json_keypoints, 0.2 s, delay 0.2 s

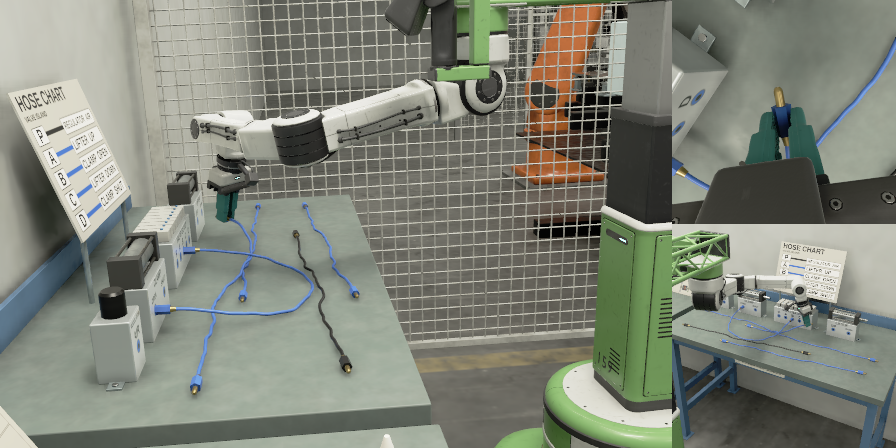R 855 -264 89, 19 -19 -96, -72 -70 0, 14. Base. Camera 778 1366 503, -11 -96 -27, -99 13 -4
{"arm": {"points": [832.6, -240.5, 204.3, 867.0, -252.1, 88.7, 843.0, -275.5, 88.7]}, "base": [0.0, 0.0, 0.000]}

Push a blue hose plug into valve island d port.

{"arm": {"points": [830.0, -223.6, 204.5, 863.2, -230.2, 88.9, 853.9, -247.9, 89.0]}}
